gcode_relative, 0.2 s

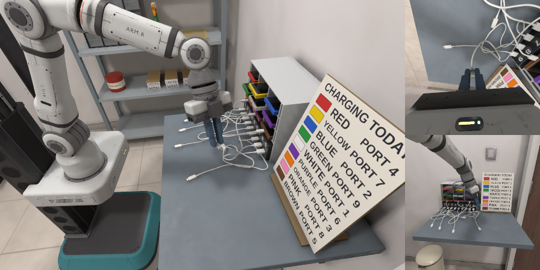R 578 -144 124, 18 -32 -93, 87 49 0, 11. Camera 559 -555 508, -3 75 -66, 100 0 -5

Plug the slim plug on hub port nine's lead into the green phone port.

G91 G1 X9.2 Y48.3 Z7.7 A-0.5 B0.1 C13.6 S0.0
